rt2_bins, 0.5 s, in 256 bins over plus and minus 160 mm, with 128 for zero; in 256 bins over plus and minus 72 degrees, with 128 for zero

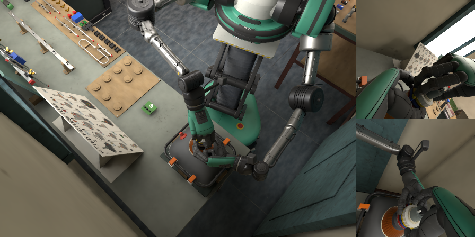R 553 12 265, 0 -2 -100, 69 73 -1, 54, tips 15 12 124, 23 81 126, 6 81 125, -9 40 66, -22 39 60. L 560 17 235, -61 -79 -9, -79 59 18, 45, tips 15 -17 125, 23 -77 125, 7 -77 126, -10 -43 56, -23 -42 50. Base. Camera 932 95 1152, -40 -19 -90, -42 91 0

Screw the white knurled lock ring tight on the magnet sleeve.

0 129 128 127 129 128 214 110 128 128 128 128 128 128 128 128 128 128 128 128 128 128 128 128 128 128 128 128 128 177 128 128 128 128 128 128 128 128 128 128 128 128 128 128 128 128 128 128
